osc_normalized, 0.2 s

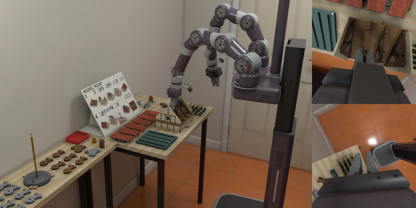R 318 -284 189, -15 -29 -94, -96 28 7, 18. L 496 46 118, 7 10 -99, -6 -99 -11, 11. Base. Camera -183 1937 948, 36 -86 -37, -92 -39 0

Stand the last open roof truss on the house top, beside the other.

[-0.002, -0.004, -0.001, 0.000, 0.000, 0.000, 0.62, 0.002, -0.006, -0.027, 0.000, 0.000, 0.000, 0.99, 0.000, 0.000, 0.000]
